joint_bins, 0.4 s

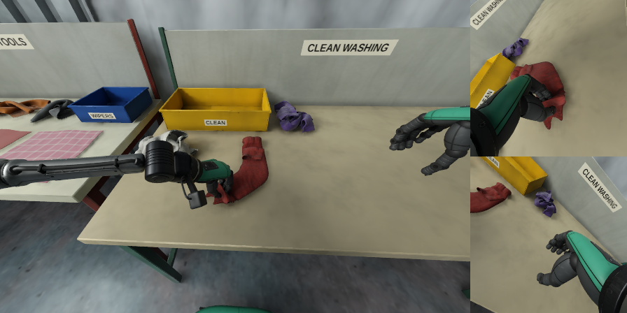R joints 50 112 -28 127 98 -55 23, 440 -359 1001, 0 1 -100, 100 10 0, 59, tips 15 10 124, 21 84 126, 4 84 126, -12 85 122, -28 87 109. L joints 100 58 -101 128 61 -44 32, 443 59 838, 4 -6 -100, -65 75 -7, 8, tips 14 -34 125, 21 -57 126, 4 -57 126, -13 -55 122, -28 -55 109. Torso joints 184. Base. Head 3 32. Camera 177 4 1233, 73 4 -68, 5 -100 -1

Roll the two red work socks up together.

128 128 128 128 128 128 128 158 128 128 128 128 128 128 128 128 128 128 128 128 128 128 128 126 126 129 127 124 130 130 0 128 127 128 128 133 127 128 133 128 128 132 128 128 131 128 128 128 128 128 128 128
